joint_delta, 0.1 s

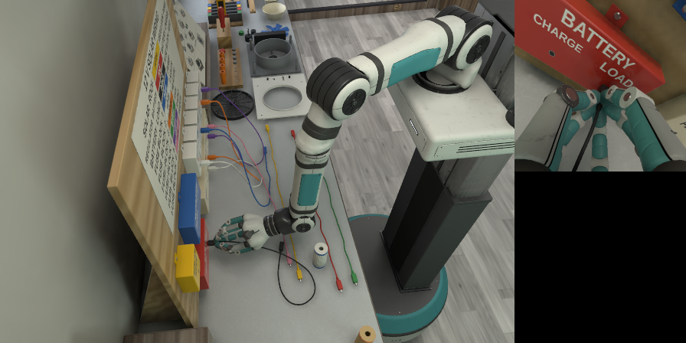R joints -27 81 94 28 -66 106, 673 199 95, 94 1 -35, -10 -95 -29, 9, tips 0 -12 146, 11 -4 146, 7 11 145, -8 9 146, -11 -3 146. Torso joints 922. Base. Camera 562 767 1059, -1 -65 -76, -100 8 -5

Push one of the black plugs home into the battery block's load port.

R498502498502495502491t500499498i498501497m500498497r502499497l502500497 B501500500
